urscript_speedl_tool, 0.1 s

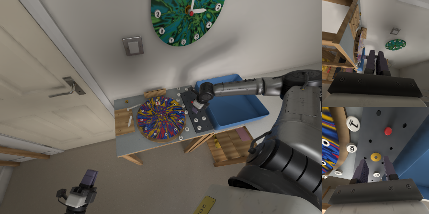R 234 651 375, 0 100 0, 72 0 70, 40. L -296 574 8, 21 -2 98, 0 -100 -2, 8. Base. Head -43 59. Camera 692, 0 86 51, 100 0 0

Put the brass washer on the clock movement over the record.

speedl(in_tool([0.007, 0.006, 0.080, 0.00, 0.00, 0.00]), a=5) # right
rq_move(147) # right
speedl(in_tool([0.000, 0.000, 0.000, 0.00, 0.00, 0.00]), a=5) # left
rq_move(231) # left
set_base([0.000, 0.000, 0.00])
set_head([0.00, 0.00])
